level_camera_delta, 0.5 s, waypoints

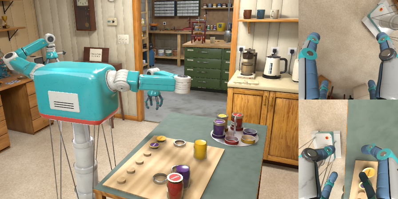R 14 641 1725, 0 100 -1, 40 0 -92, 69, tips 0 -41 123, 41 0 123, 0 41 123, -41 0 123. L -706 445 2032, 0 100 0, 93 0 -36, 126, tips 0 73 123, 73 0 123, 0 -73 123, -73 0 123. Base. Camera 1645, -1 33 95, 100 3 0

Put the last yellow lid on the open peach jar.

R501500499500500500500t500500500i500500500m500500499r500500500 L501500501500500500500 B504510341
